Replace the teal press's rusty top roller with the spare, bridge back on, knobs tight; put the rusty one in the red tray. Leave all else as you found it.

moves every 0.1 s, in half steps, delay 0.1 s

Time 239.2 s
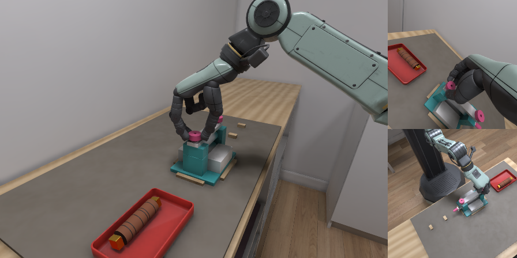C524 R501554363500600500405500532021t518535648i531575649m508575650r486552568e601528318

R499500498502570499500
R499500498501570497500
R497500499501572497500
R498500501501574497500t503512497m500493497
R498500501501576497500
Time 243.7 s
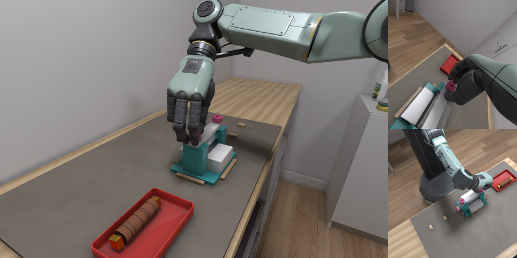C524 R501555363500600500470500405034t520530649i531583649m508582650r487548580e574493344

R500500500500476500500
R500500500
R500500500502498499500
R500498500
R500498500500500500500
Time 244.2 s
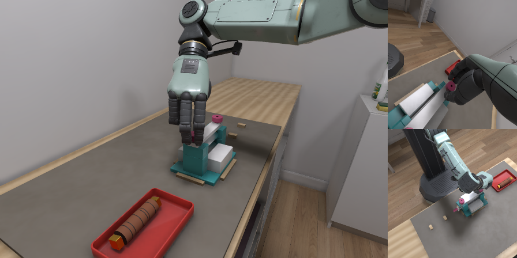C524 R501555363500600500484500401034t520530649i531583649m508582650r487548580e571487345

R500500500t500503500i500499500m500498500
Rt500505500i500497500m500495500
hold
Rt499501500i500497500m500495500
R499500498500504500500t499499500i500497501
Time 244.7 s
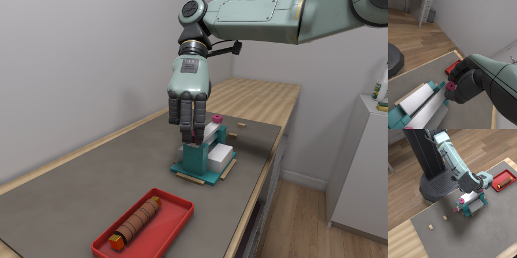C524 R501554363500600500484500401027t520533649i531580649m508578650r487548580e571487345

R499500498500508500500i500497501
R500500500500516500500t500502500i500501500
R502500499500530500500t500507499i499500499m500498499r500500499
R503500501500540500500t501509498i499499499m500497499r500500496
R502500499500548500500i499497499
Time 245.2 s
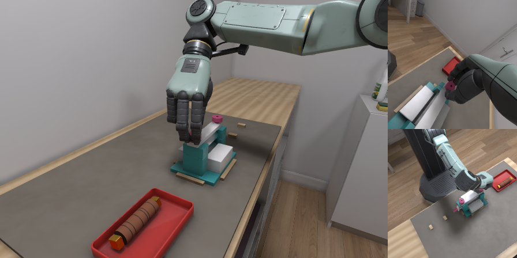C524 R501554363500600500463500407024t518534649i530578649m508576650r487548578e577498343

R500500500500554500500t502509498m500495498r500500496
R501500497498560501500t502510498i500497500m499494498r500500497
R501500497500564500500t503512497i500496499r500500497
R501500497500570500500t503513497i500496499m500494498r500501497
R501500497501576502500t503514496i499495498m500493497r500501497
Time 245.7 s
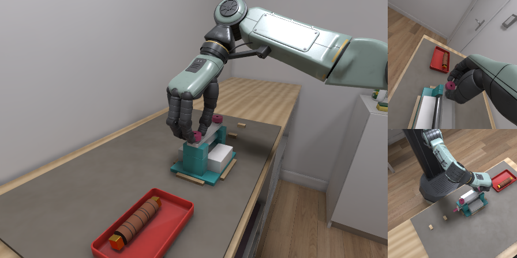C524 R501554363501600500417500444022t518535648i531577649m508575650r487549572e590516334

R501500497501578502500r500501497
R498500496500578500500t503515496i499494498m500492497r500501497
R498500496500576500500i499494499
R498500496502572499500
R498500496502570499500r500502499
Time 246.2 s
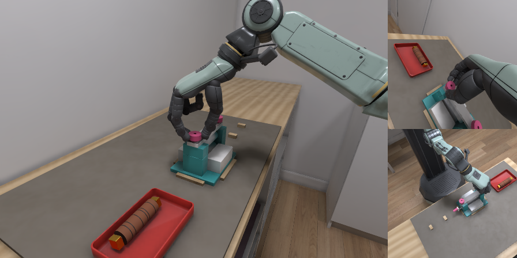C524 R501555363500600499400500507022t518535648i530576649m508575649r487550569e599526323

R498500496502570499500
R498500496502570499500
R498500496502570499500
R499500498502570499500
R497500499502572499500
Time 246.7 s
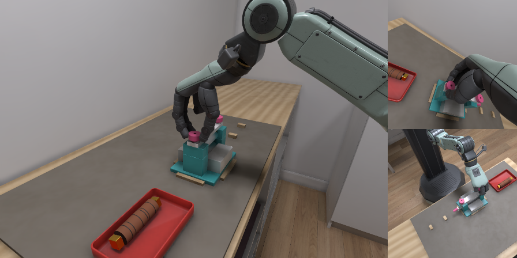C524 R501554363500600499427500568022t518535648i530577650m508575649r486552568e600529314

R497500497501574497500
R497500497501576497500
R497500499501578497500t504515496
R497500499501578497500
R497500499499578498500
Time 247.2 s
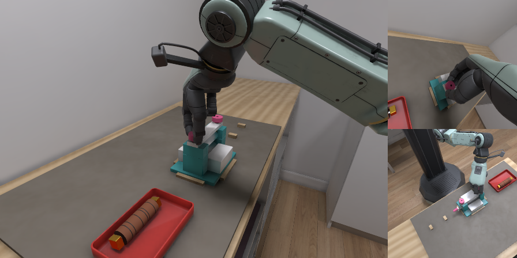C524 R501554363500600500498500600022t519535648i530577650m508575649r486552568e586521310

R497500499499578498500
R497500499501572497500
R498500501501558497500
R498498501499542498500
R498498501499520498500
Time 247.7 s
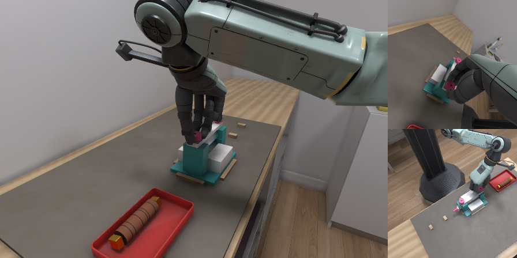C524 R501554362500600500555500583022t519535648i530577650m508574649r486552568e571507313

hold
R498498501500500500500
hold
Rt502509498i500496499m500496499
Rt500501500i500499500m500499500
R498500501500494500500t500499500i500501500m500501500
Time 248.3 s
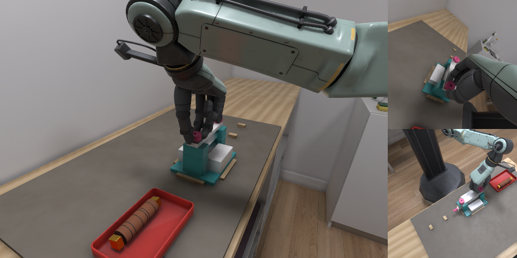C524 R501554362500600500557500582023t519534649i531577650m508575650r486552568e570506313

R498500501500482500500
R498500501500464500500t500500499i500501500m500501500
R498500501500442500500t500499500i500501500m500501500
R500500500500428500500t500496500i500504500m500504499
R502500499500424500500i500503500
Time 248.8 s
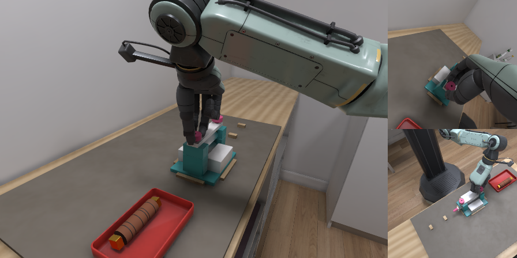C524 R501554363500600500525500597027t519532648i531578650m508577650r486552568e577514311

R502500499500420500500t500498500
R500502500500422500500i500501500m500503500r500498505
R500502500501426502500i500501500m500502501r500499506
R502502499499426503500i500501500r500499506
R503500501498426501500r500499506
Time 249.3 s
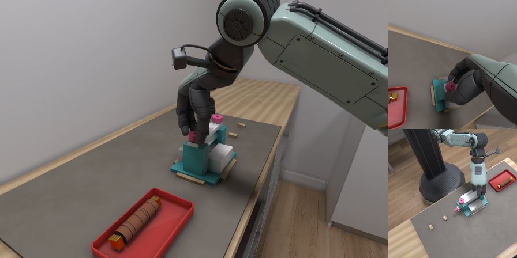C524 R501554362500600500453500588033t519530648i531582650m508582650r487551573e594526310

R501500502500428500500r500498505
R498502501498430501500r500498504
R500502500498430501500
R501502502498430501500
R501502502498430501500
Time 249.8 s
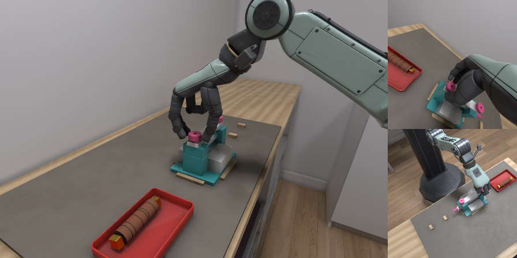C524 R501554362500600501407500537034t519530648i531582650m508582650r487548579e601529316

R501500502498430501500
R500500500497428499500
R500500500497426499500
R501500502497426499500
R500500500497424499500
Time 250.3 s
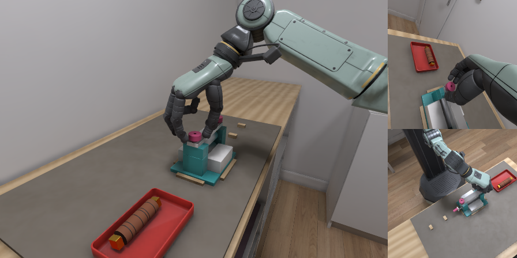C524 R501554363500600501407500462034t519530648i531582650m508582650r487548579e594521330

R500500500497424499500
R500500500497426499500
R500498500499432498500
R500498500500438500500
R500498500500444500500
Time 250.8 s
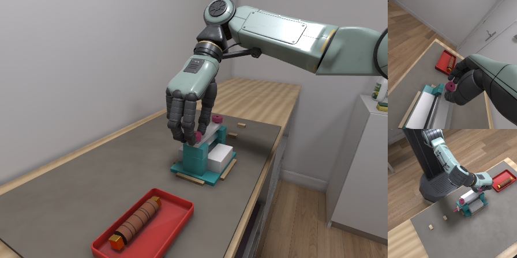C524 R501555363500600500452500412034t519530648i531582650m508582650r487548579e580503341

R500498500500450500500
R500498500500460500500
R500500500499472498500
R500500500500486500500
hold
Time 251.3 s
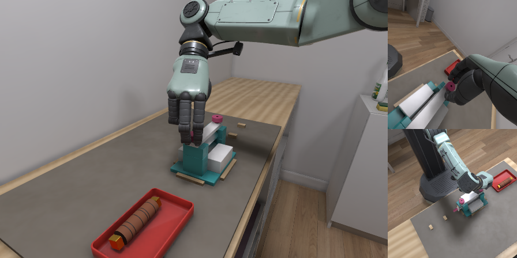C524 R501554362500600500484500401034t519530648i531582650m508582650r487548579e571488345

hold
Rm500499500
Rt501504500i500496500m500496500
R500500500m500495500
R500498500500502500500t500504500i500495500m500495500
R502498499499506498500t501500500i500501500m500499500
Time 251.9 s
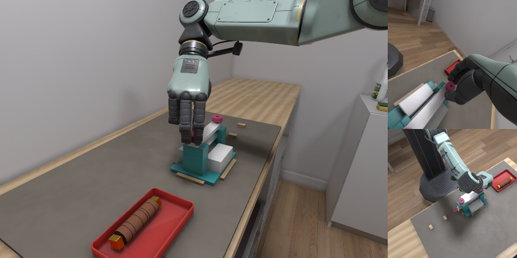C524 R501554363499600500483500401027t519532649i531579650m508578650r487548579e571489345

R502500499499514498500t500504499i500499499m500499499r500500499
R500500500500528500500t501509498i500497499m500497498r500500497
R500500500500540500500t501514496i499494498m499494497r500500496
R501500497500550500500i499495499
R501500497501556502500t502513497i499495499m500495499r500500497
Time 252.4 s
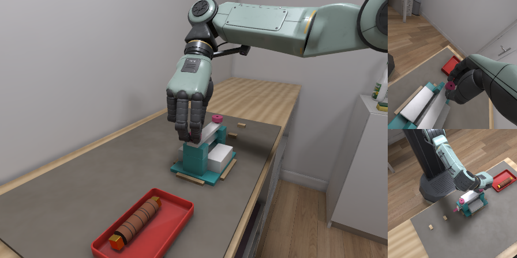C524 R501554363500600500463500407022t519535648i531576649m508576649r487548576e577498343

R499500498501562502500m500495499r500500497
R499500498500568500500r500500497
R499500498500572500500t503513497i499495499r500501497
R499500498500576500500m500495498r500501497
R499500498500576500500
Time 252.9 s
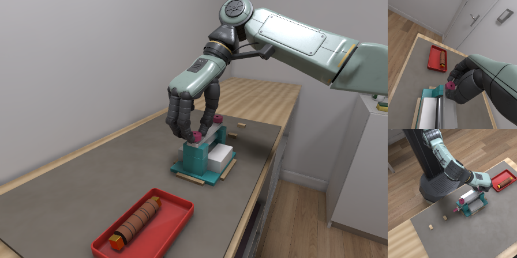C524 R501554363500600500416500446021t519535648i530576649m508575649r487549572e591516334

R499500498500574500500r500501497
R499500498502574499500
R499500498502572499500
R499500498502570499500i500494498r500502499
R497500499502570499500
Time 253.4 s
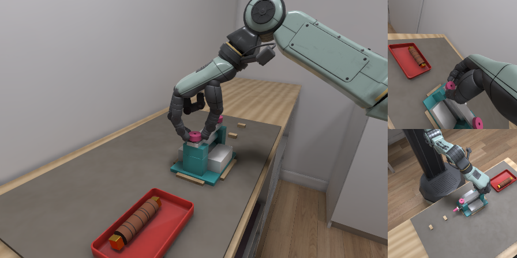C524 R501554363500600499402500521021t519536648i530576649m508576649r487550568e601528319

R497500499502570499500
R499500498502570499500
R499500498502570499500
R497500499502572499500
R497500499501572497500
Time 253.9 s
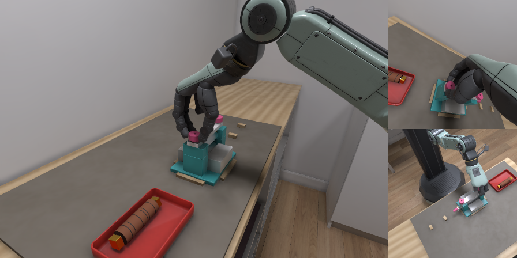C524 R501554363499600499437500578021t519536648i531576649m508576649r487552567e598528312

R497500499501574497500
R497500499501576497500
R497500499501578497500
R498500501501578497500
R498500501501578497500
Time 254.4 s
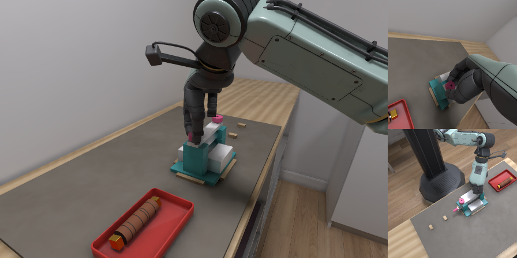C524 R501554362499600500498500600021t519536648i531576649m508575649r487552567e586522310

R498500501501572497500
R498500501499560498500
R500498500499540498500
R500498500499518498500
hold
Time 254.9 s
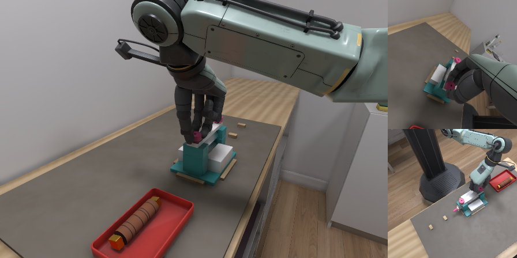C524 R501554362499600500555500584021t519536648i531576649m508575649r487552567e571508312

R500498500499500498500
hold
hold
R501500502t501506498i499497499m500497499
R501500502500496500500t500499500i500499500m500499500
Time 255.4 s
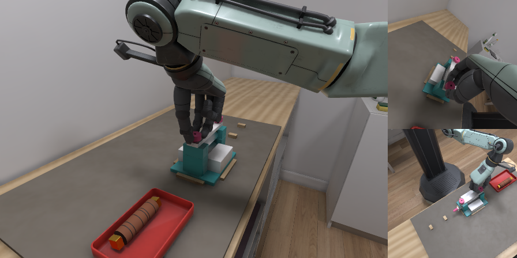C524 R501554362500600500556500583021t519535648i531576649m508575649r487552567e570506313

R500500500500486500500i500501500m500501500
R500500500500472500500
R500500500500450500500t501500500i500502500m500502500
R500500500500432500500t500499500m500502500
R502500499500424500500t499497500i500503500m500504500
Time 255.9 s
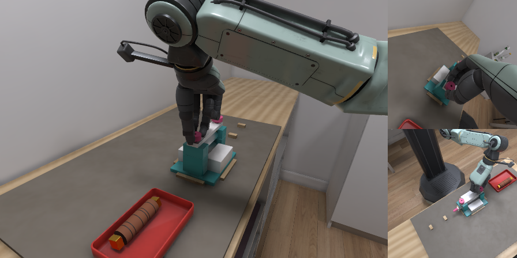C524 R501554363501600500529500596026t520533648i531578649m508578649r487552567e576513311

R502500499501420502500
R500500500501422502500i500502500r500498503
R501500502500424500500t500499500i500502500m500502500r500497507
R500502500498426501500r500497508
R500502500499428503500i500502501m500501501r500499507
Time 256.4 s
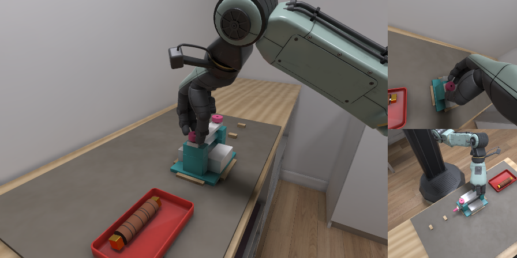C524 R501554362501600500450500587032t519530648i531581649m508582649r487549574e595527311

R501500502499428503500r500500505
R501500502498430501500r500500504
R500502500498430501500
R500502500498430501500
R501500502498430501500
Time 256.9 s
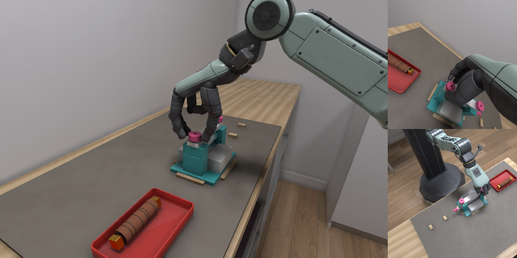C524 R501554362500600501406500535033t519530648i531583650m508582650r487548579e601529317

R501500502498428501500
R500500500498428501500
R500500500497428499500
R498500501497426499500
R498500501497424499500
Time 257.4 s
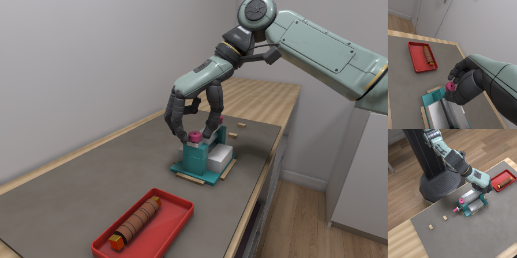C524 R501554362500600501404500473033t519530648i531583650m508582650r487548580e597524326

R501500502497422499500
R501498502497424499500
R500498500499430498500
R500498500500434500500
R502498499500442500500
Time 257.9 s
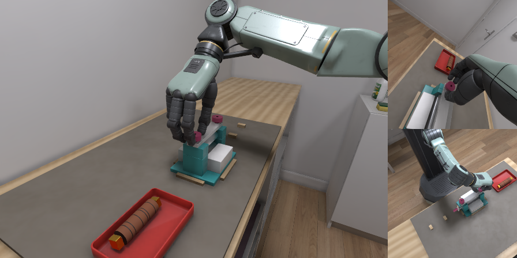C524 R501555363500600501445500416033t519530648i531583650m508582650r487548580e584507339

R500498500499450498500
R500500500499458498500
R500498500500470500500
R500498500500484500500
R500498500
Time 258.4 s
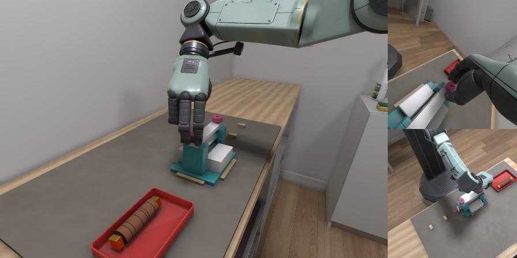C524 R501554363500600500483500401033t519530648i531583650m508582650r487548580e571488345

hold
hold
Rt500501501i500497500m500497500
R500502500500502500500t500504501i500494500m500494500
Rt500505500i500494500
R500500500500502500500t500503500i500498500m500499500
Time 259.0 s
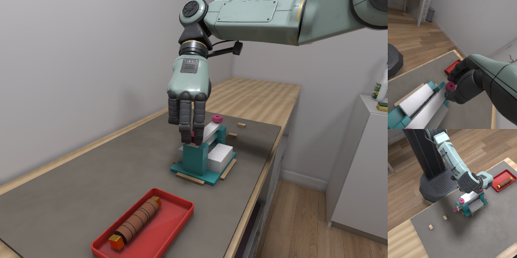C524 R501555363500600500483500402027t519532649i531579650m508578650r487548580e571488345

R500500500500506500500t501505499i499498499m500499499r500500499
R502500499500512500500t501510497i499496498m500496498r500500497
R502500499500528500500t502516495i499494498m500494497r500500496
R499498498500542500500m500494498
R499498498500550500500i499493498r500500497
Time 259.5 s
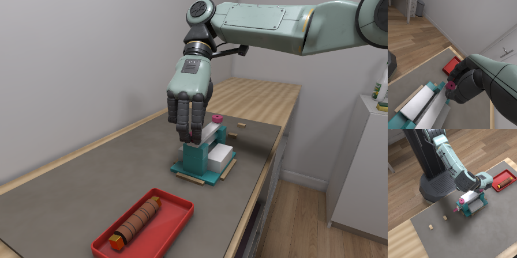C524 R501555363500600500467500406022t519535648i531576649m508576649r487549576e575494344

R501498497500556500500r500500497
R499498498501562502500m499494498r500500497
R499498498501568502500r500501497
R499498498500572500500i499494499r500501497
R499498498500574500500
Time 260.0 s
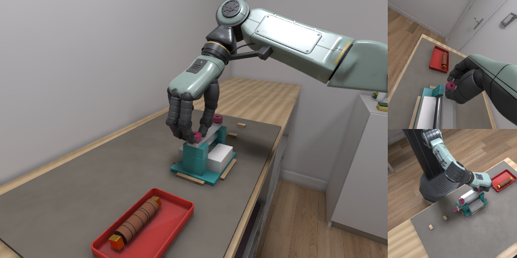C524 R501555363501600500416500446021t519535648i531576649m507576649r487549571e591516333

R499498498501576502500r500501497
R499498498501576502500
R499498498502574499500
R499500498502574499500r500502499
R497498499502572499500
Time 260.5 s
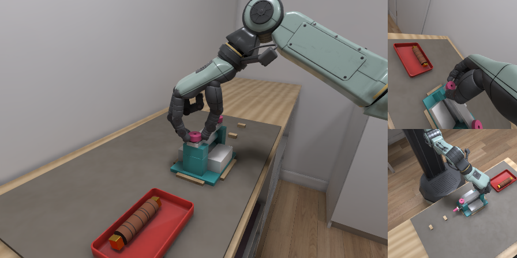C524 R501555363500600499401500516021t519535648i531576650m507576649r487551568e601527321

R497498499502570499500
R497498499502570499500
R499498498502570499500
R499498498502572499500
R498498501502572499500
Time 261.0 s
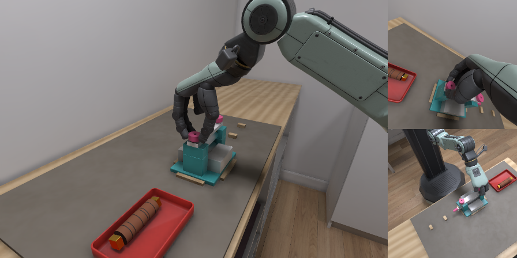C524 R501555362499600499433500574021t519536648i531576650m507576649r487552568e599529312

R498498501501574497500
R498498501501576497500
R498500501501578497500
R498498501501578497500
R500498500501578497500
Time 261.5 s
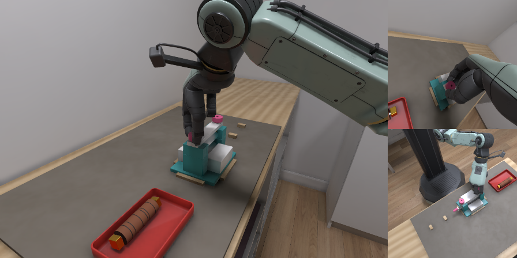C524 R501555362499600500500500600021t519535648i531576650m507576649r487552568e586521310

R500498500499578498500
R500498500499570498500t501514497i499493498
R500498500501556497500
R500498500499534498500
R500498500499514498500
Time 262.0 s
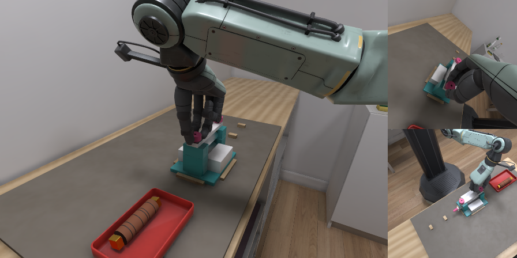C524 R501555362500600500554500584021t519536648i531576650m507576649r487552568e571507313

hold
hold
Rt501509498i499496499m500496499
R501498502498496501500t500502500i500499500m500499500
R500498500500484500500t500499500i500501500m500501500
R502500499501472502500
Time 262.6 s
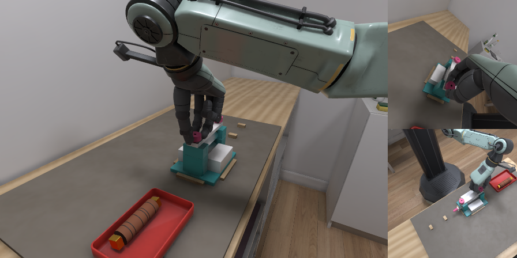C524 R501555363501600500555500584022t519535649i531576650m507576650r487552568e570507313

R502500499501452502500t500500499i500501500m500501500
R500500500500432500500t500499500i500501500m500501500
R500500500500424500500t500496500i500504500m500504500
R500500500500422500500t500495500i500506500m500506500r500498504
R503500501500422500500t500497500i500504500r500497507
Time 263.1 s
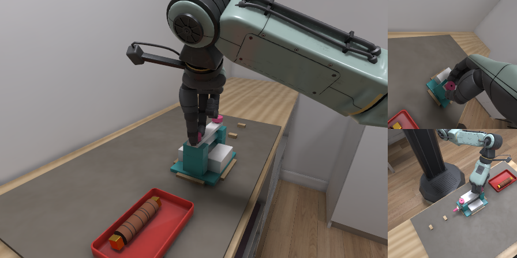C524 R501554362501600500499500600029t519531649i531580650m507580650r487552568e587522310

R501500502501424502500m501502500r500497508
R500502500499424503500r500499507
R500502500498426501500r500499505
R500500500498428501500
R500500500499430503500
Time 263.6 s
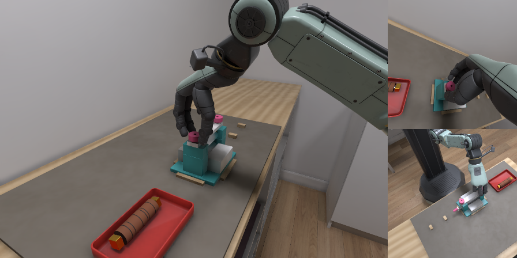C524 R501555362501600500437500578035t519529649i531583650m508583650r487549578e598528312

R501500502499432503500r500500501
R501502502498432501500
R500500500498430501500
R500502500498428501500
R501500502497428499500
